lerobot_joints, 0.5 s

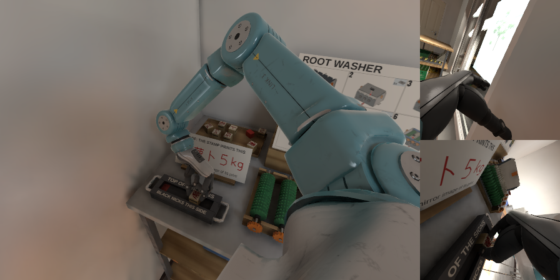R joints -66 142 26 87 -33 77 -12, 357 -300 50, -11 44 -89, -97 -24 0, 14, tips 15 27 124, 15 67 125, 7 45 63. L joints -29 5 -20 131 97 68 -32, 345 297 83, 92 16 -35, 12 -98 -15, 96, tips 15 12 123, 21 -106 124, 4 -106 125. Torso joints 343. Base. Head -50 41. Camera 110 -65 548, 48 -59 -65, -77 -64 0
{"right_j1.pos": -66.2, "right_j2.pos": 141.9, "right_j3.pos": 25.9, "right_j4.pos": 87.3, "right_j5.pos": -33.4, "right_j6.pos": 77.0, "right_j7.pos": -11.6, "right_grip.pos": 14, "right_thumb_x.pos": 14.8, "right_thumb_y.pos": 27.4, "right_thumb_z.pos": 124.0, "right_index_x.pos": 14.9, "right_index_y.pos": 67.3, "right_index_z.pos": 125.3, "right_middle_x.pos": 6.7, "right_middle_y.pos": 44.9, "right_middle_z.pos": 63.5, "left_j1.pos": -28.6, "left_j2.pos": 5.0, "left_j3.pos": -20.2, "left_j4.pos": 130.5, "left_j5.pos": 97.1, "left_j6.pos": 67.9, "left_j7.pos": -31.6, "left_grip.pos": 100, "left_thumb_x.pos": 15.1, "left_thumb_y.pos": 11.9, "left_thumb_z.pos": 123.1, "left_index_x.pos": 21.2, "left_index_y.pos": -105.6, "left_index_z.pos": 124.3, "left_middle_x.pos": 4.1, "left_middle_y.pos": -106.2, "left_middle_z.pos": 125.3, "t1.pos": 343.2, "forward.pos": 0.0, "left.pos": 0.0, "turn_left.pos": 0.0, "pan.pos": -50.4, "tilt.pos": 40.6}

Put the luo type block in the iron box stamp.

{"right_j1.pos": -65.1, "right_j2.pos": 141.7, "right_j3.pos": 25.7, "right_j4.pos": 87.9, "right_j5.pos": -33.3, "right_j6.pos": 77.5, "right_j7.pos": -11.2, "right_grip.pos": 21, "right_thumb_x.pos": 14.7, "right_thumb_y.pos": 20.1, "right_thumb_z.pos": 124.3, "right_index_x.pos": 14.8, "right_index_y.pos": 73.8, "right_index_z.pos": 125.4, "right_middle_x.pos": 6.7, "right_middle_y.pos": 44.4, "right_middle_z.pos": 65.4, "left_j1.pos": -28.6, "left_j2.pos": 5.0, "left_j3.pos": -20.2, "left_j4.pos": 130.5, "left_j5.pos": 97.1, "left_j6.pos": 67.9, "left_j7.pos": -31.6, "left_grip.pos": 100, "left_thumb_x.pos": 15.1, "left_thumb_y.pos": 11.9, "left_thumb_z.pos": 123.1, "left_index_x.pos": 21.2, "left_index_y.pos": -105.6, "left_index_z.pos": 124.3, "left_middle_x.pos": 4.1, "left_middle_y.pos": -106.1, "left_middle_z.pos": 125.3, "t1.pos": 343.2, "forward.pos": -0.1, "left.pos": 0.0, "turn_left.pos": 0.0, "pan.pos": -50.3, "tilt.pos": 40.6}
